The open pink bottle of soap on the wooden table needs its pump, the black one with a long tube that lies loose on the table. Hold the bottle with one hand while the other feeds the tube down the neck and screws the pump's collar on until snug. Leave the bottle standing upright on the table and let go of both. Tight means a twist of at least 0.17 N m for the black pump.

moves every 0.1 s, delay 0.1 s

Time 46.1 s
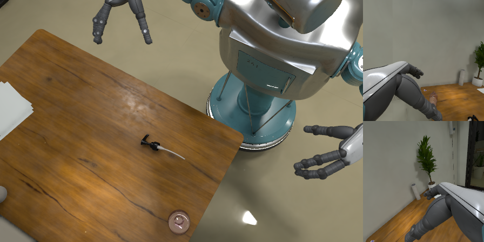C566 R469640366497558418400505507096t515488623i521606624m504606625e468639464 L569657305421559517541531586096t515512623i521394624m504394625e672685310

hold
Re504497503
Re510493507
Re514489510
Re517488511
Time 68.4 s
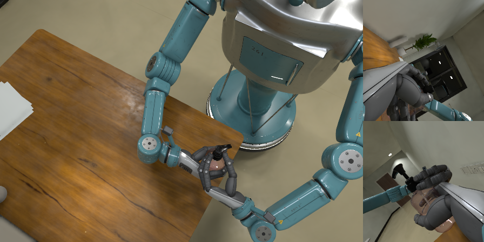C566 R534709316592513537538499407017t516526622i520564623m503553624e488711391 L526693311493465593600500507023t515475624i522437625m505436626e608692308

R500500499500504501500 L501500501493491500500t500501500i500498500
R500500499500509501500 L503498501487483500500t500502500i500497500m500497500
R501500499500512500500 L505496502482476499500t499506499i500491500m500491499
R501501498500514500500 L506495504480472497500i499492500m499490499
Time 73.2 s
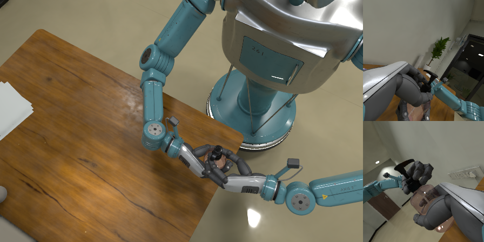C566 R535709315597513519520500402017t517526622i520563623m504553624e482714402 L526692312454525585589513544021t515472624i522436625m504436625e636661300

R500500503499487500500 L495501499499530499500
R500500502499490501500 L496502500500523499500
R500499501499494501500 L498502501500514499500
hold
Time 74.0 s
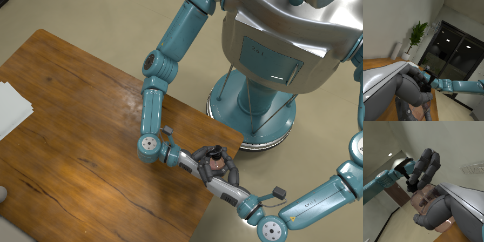C566 R534709317592513537538499407017t517526622i520563623m504553624e486709392 L526692312493526596599512504021t515472624i522436625m504435625e609664303

L500501501t500501500i499500500m500499500
Rt500523494 L500501501500499500500t500501500i499499500
R500500500500503501500 L501501501500492500500t500501500i500498500m500498500
R500500499500508501500 L503501501501483500500t500501500i500498500m500498500
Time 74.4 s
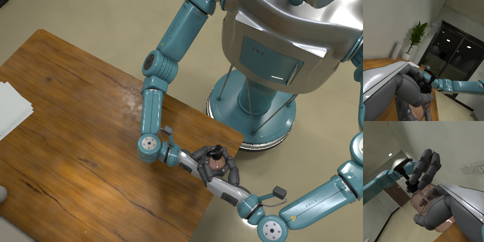C566 R534709317592513537537499407017t516526622i520563623m504553624e486709392 L525692312491526596599512506025t515475624i521434626m504434625e610663303

R501499498500512500500 L504500501501474500500t500504500i500496500m500495500
R501500498500515500500 L505499502500468500500t500507500i500493500m500493500
R501500498500515500500 L505499503500469500500t500505500i500495500m500495500
R500500498500513500500 L504500503500474500500t500502500
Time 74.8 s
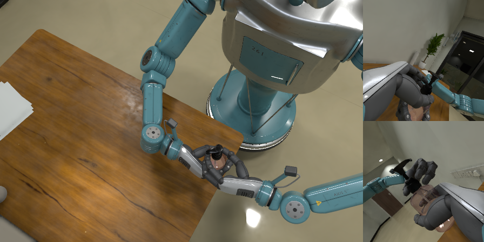C566 R535709315597513519519499402017t516526622i520563623m504553624e483713399 L526692312454525585589512544036t515479624i522428626m504428625e630660300

R500500498500510500500 L503501503500478500500
R500500498500509500500 L502501503500480500500
R500500499500509500500 L502501504500481500500
R500500499500509500500e494502511 L502501504500482499500e516561514
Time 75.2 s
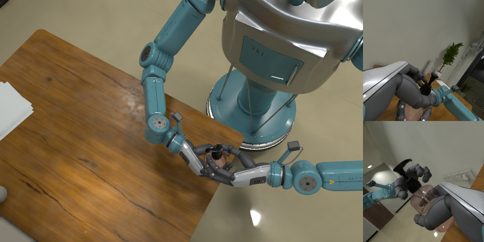C566 R535709314599513504504499400017t516526622i520563623m504553624e482717406 L526692313429525566570513570038t515480624i522427626m504427625e646670302

R500500499500508500500 L502501502500483499500
R500500499500508500500t503523494i500492499 L502501500500483500500
R500500499500508500500 L502499500500482501500
R500499498500509501500 L501500502500479501500
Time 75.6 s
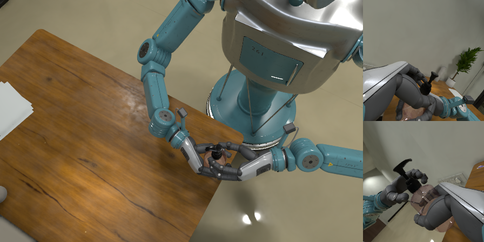C566 R535709313599513491491499400017t516526622i521564623m504553624e480718411 L526693313415526546550512586038t515480624i522427626m504427625e651694308

R499500497500514501500 L500500505500470500500e473549524
R499501497500518500500 L500500506500463500500e455551528
R500500499500517500500 L501498506500461501500e443545530
R501498498500515500500e510514510 L500499505501463501500e437534530
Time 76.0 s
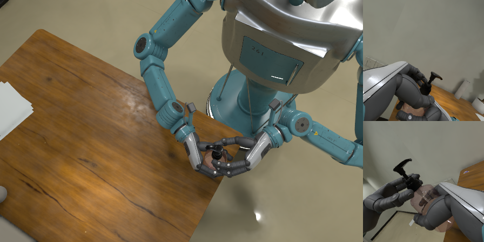C566 R534709311595514471470499404018t517526622i521564624m504553624e476717416 L527692314404526504507512599038t515480624i522427626m504427625e640714318

R500498498499513500500 L498499506500469501500e442521527
R498500498500512500500 L497500506500476500500e453512522
R498500498500508500500 L497500504500486500500e471505513
L498500502500494500500
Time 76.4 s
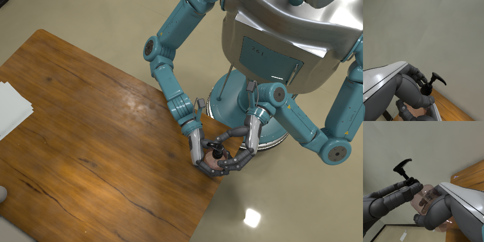C566 R534709309588513454454499411018t517526622i521564624m504553624e483724420 L527692314410525465467511594038t515480624i522427626m504427625e618724330

R500500499500501500500
hold
hold
Lt500498500i500502500m500501500
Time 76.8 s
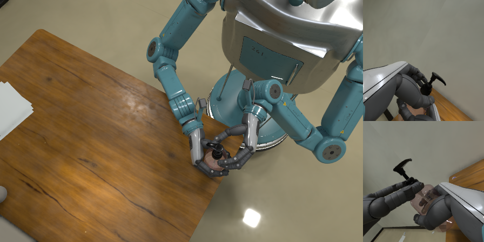C566 R534709309587513452452499412018t517526622i521564624m504553624e486726420 L527692314411525462464511593038t515480624i522427626m504427625e614725331

L501499500t500494500i500506500m500505500
R500500500
Lt500495500i500506500m500505500
Lt500495500i500506500m500505500
Lt500501500i500504500m500505500
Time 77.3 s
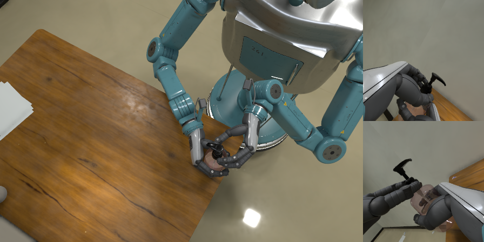C566 R534709309587513452452499412018t517526622i521564624m504553624e486726420 L527692314411525462464511593027t515475625i522433626m504432625e615725331

Li499501499m500505500
R500500501500499500500 L500500500500502500500t500492498i499506498m500501499
R501500501500496500500 L500500499500508500500t502478494i499513496m500504498
R502499501500493501500 L500501498500515500500t503467488i499521493m501508496
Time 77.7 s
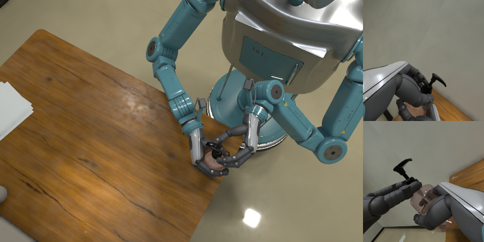C566 R534709309588513453453499412018t517526622i521564624m505553624e485726420 L527692314410525465467511594024t515475624i521435625m504435625e615725331

R502499501501489501500 L501501496500522500500t504466486i499522492m501509496e542488479
R501500502501486500500 L500501495499528500500t503467487e553479473
R499501502501485501500e482477489 L499501495499533500500i499522491m500510496e558469472
R499500503500484501500 L499501495500537499500
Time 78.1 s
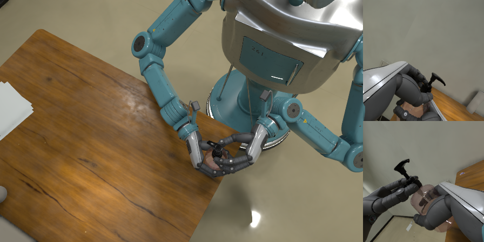C566 R535709310594513469469499405018t517526622i521564624m505553624e475716417 L527692314403526498501512599021t516472624i521435625m504435624e631720323

R501498503499483500500 L500500495501537499500
R501498503500485500500 L500500495501533500500
R500498502500487500500 L498501497501529500500
R500498502500489500500 L498500497500524500500
